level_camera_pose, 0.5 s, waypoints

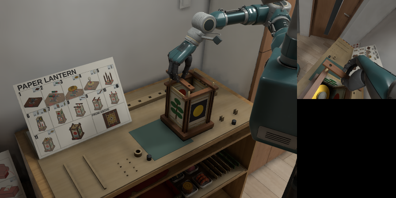R 123 604 995, -1 100 -1, -85 -1 -52, 15, tips 16 32 124, 24 61 125, 6 61 125, -11 43 56, -22 42 51. Base. Camera 881, 0 58 82, 100 0 0
R531651499499600499415499448015t500500500i500500500m500500500r500500500l500500500 B500500500

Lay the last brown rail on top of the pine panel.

R531654499497600500417498444000t500520493i498491497m499488494
